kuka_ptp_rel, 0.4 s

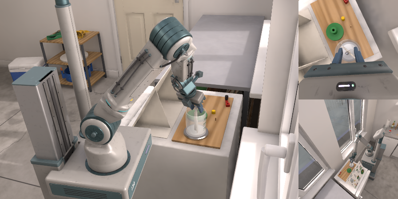R joints 0 38 61 132 83 -24 74, 339 379 147, 21 43 -88, 90 -44 -1, 36. Torso joints 551. Base. Camera 477 -793 885, -25 83 -50, 97 24 -8

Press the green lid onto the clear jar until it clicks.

PTP_REL {A1 4.46, A2 -2.98, A3 7.58, A4 -3.59, A5 21.10, A6 -2.45, A7 -20.29}
